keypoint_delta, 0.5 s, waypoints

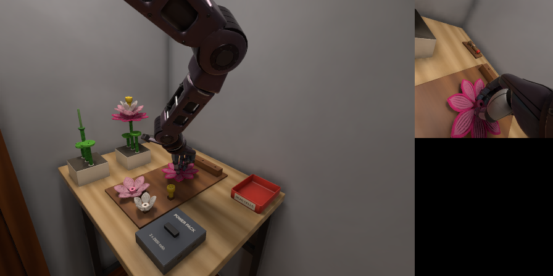R -66 365 593, -1 100 0, 42 0 91, 12, tips 12 25 105, 20 50 106, 5 50 106, -8 34 56, -18 32 50. Base. Camera 402, 3 38 92, 100 -7 0

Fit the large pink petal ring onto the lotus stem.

R499484500506500509496500487t502515496i499493499m500495497r500500497l502501497 B500500500
